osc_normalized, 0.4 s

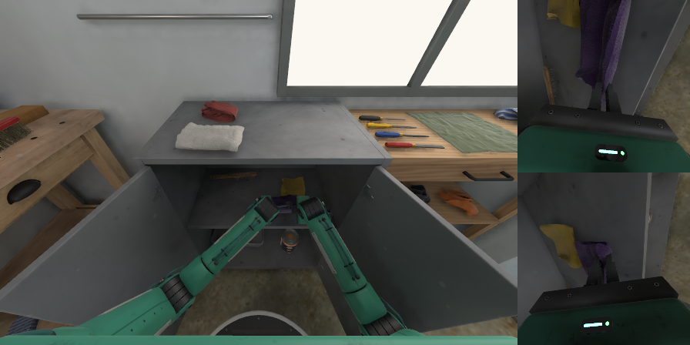R 617 -183 528, 57 0 -82, -82 -1 -57, 9. L 619 -29 533, 58 -1 -81, -81 0 -58, 9. Base. Head 0 42. Camera 137 -1 1203, 74 0 -67, 0 -100 0

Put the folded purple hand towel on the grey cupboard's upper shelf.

[-0.014, 0.000, -0.024, 0.010, -0.033, 0.006, 0.87, -0.018, 0.000, -0.019, -0.010, -0.031, 0.006, 0.87, 0.000, 0.000, 0.000, 0.000, 0.000]
